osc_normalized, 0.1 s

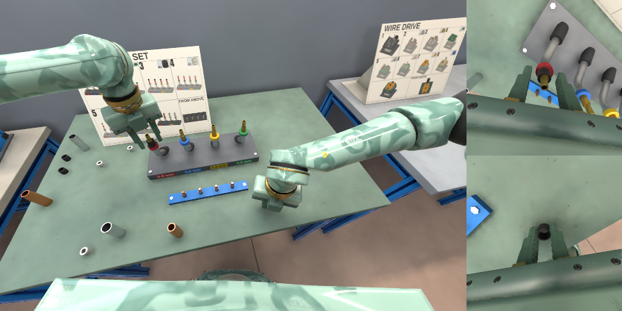R 338 -100 25, 1 0 -100, -21 -98 0, 19. L 468 242 154, 0 0 -100, 59 -81 0, 39. Base. Camera 162 2 509, 59 1 -81, 2 -100 0

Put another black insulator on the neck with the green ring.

[0.029, 0.013, 0.077, 0.000, 0.000, 0.000, 1.00, -0.002, 0.003, 0.044, 0.000, 0.000, 0.000, 0.30, 0.000, 0.000, 0.000]
